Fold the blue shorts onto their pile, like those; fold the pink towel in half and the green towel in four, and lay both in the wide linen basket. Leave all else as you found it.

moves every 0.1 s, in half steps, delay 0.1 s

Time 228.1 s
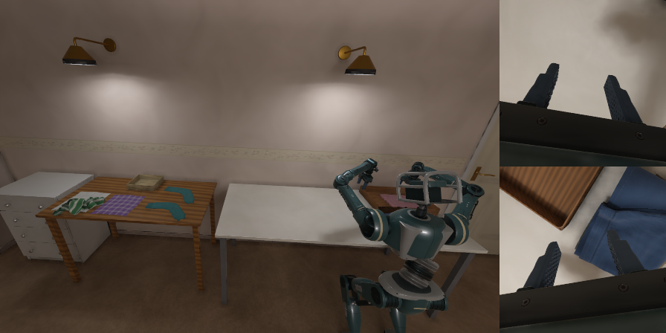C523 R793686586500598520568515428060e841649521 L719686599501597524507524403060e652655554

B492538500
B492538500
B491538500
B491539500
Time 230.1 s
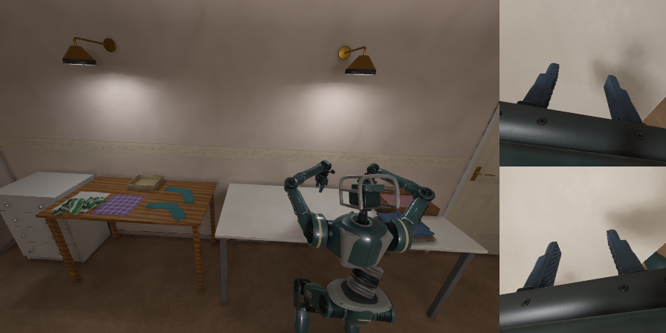C523 R708686572500598521568515428060e757649507 L633686585501597524507524403060e568655540

B491542500
B491542501
B491542501
B491542500
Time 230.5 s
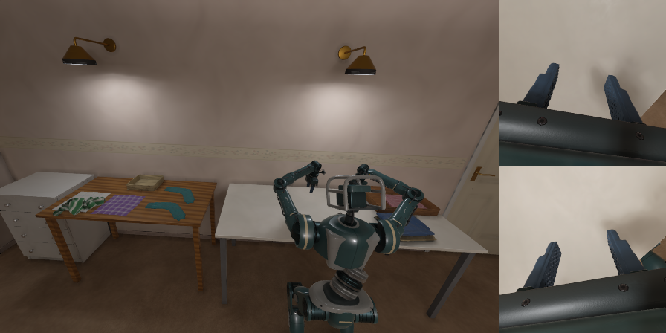C523 R690686569500598521568515428060e739649504 L615685582501597524507524403060e550655537

B491542500
B491542500
B491542500
B491541500
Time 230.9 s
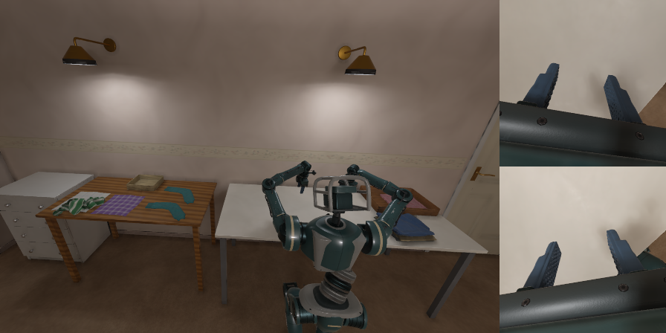C523 R669686566500598521568515428060e716649501 L595686579501597524507524403060e527655533

B491540500
B491540500
B492540500
B492540500
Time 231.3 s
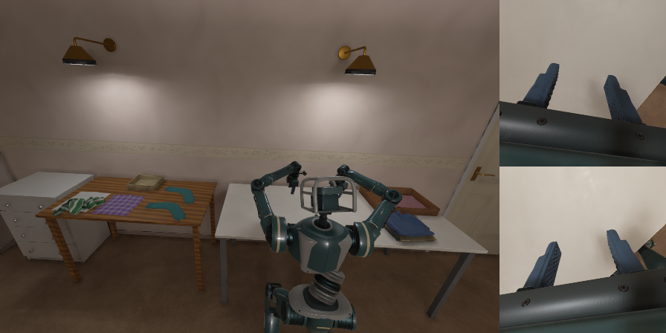C523 R652686563500598521568515428060e699649498 L577686576501597524507524403060e510655530

B492538500
B491538500
B491538500
B492537500
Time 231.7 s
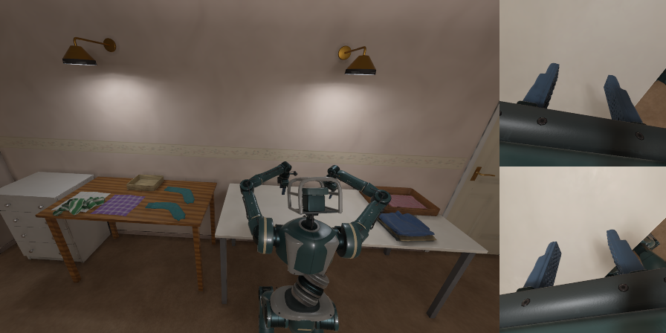C523 R637686561500598521568515428060e687649496 L563686574501597524507524403060e498655528

B493536500
B493536500
B492535501
B492534501
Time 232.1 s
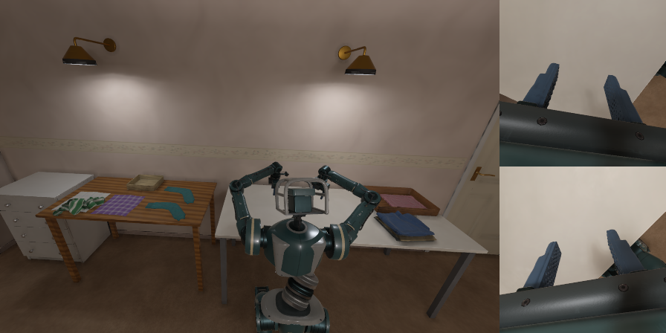C523 R620686558500598521568515428060e667649493 L545686571501597524507524403060e478655525

B493533500
B493533500
B493533500
B493532500
